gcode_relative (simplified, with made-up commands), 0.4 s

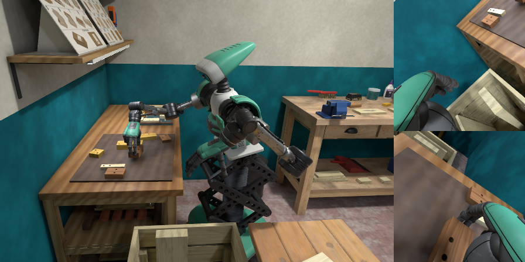R 530 -10 61, -1 1 -100, 29 96 0, 78, tips 15 1 125, 24 93 126, 6 93 126, -10 40 60, -21 40 54. L 294 494 200, 1 0 -100, -95 31 -1, 96, tips 15 12 123, 21 -106 124, 4 -106 125, -13 -107 122, -28 -104 102. Base. Camera 506 1199 649, -22 -90 -38, -97 23 3

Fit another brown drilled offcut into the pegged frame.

T1 G91 G1 X-26.4 Y-78.1 Z33.9 A-0.4 B-0.4 C-9.5 S63.1
T1 M100 (ring) 0.1 0.9 -1.8
T1 M100 (little) -0.4 1.1 -1.4
